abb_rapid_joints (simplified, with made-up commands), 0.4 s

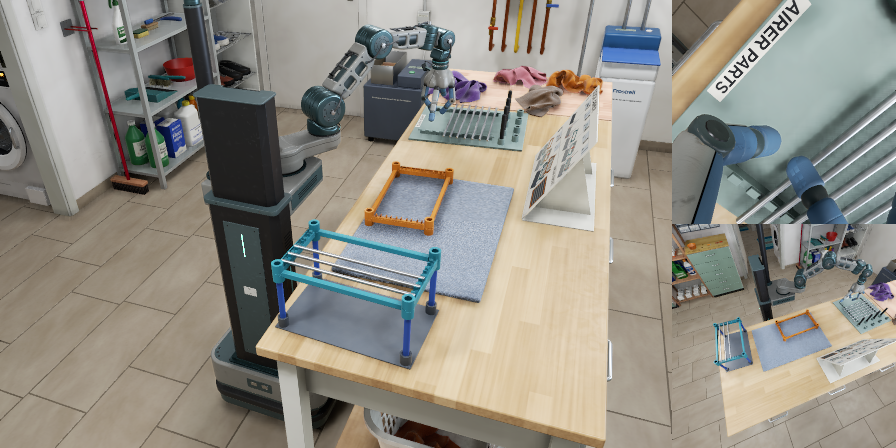R joints 34 1 42 64 0 75 50, 597 -375 953, 0 0 -100, 8 -100 0, 14, tips 0 -17 157, 124 0 138, 0 16 157, -124 0 138. Torso joints 573. Base. Camera -1445 -874 1812, 76 35 -55, 39 -92 -4
MoveAbsJ [34.2,1.1,41.6,63.7,-0.4,74.6,50.4], v10, fine, tool0;
g_MoveTo 13.9;
Set_thumb [0.0,-16.6,157.2];
Set_index [124.1,0.0,137.7];
Set_middle [0.0,16.3,157.1];
Set_ring [-124.2,0.0,137.9];
Set_torso [572.7];
Set_base [0.0,0.0,0.0];

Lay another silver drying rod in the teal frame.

MoveAbsJ [34.2,1.1,41.9,63.3,-0.2,74.7,50.4], v40, fine, tool0;
g_MoveTo 14.3;
Set_thumb [0.0,-16.8,157.1];
Set_index [124.2,0.0,137.6];
Set_middle [0.0,16.7,157.2];
Set_ring [-124.6,0.0,138.4];
Set_base [16.6,0.0,-0.4];
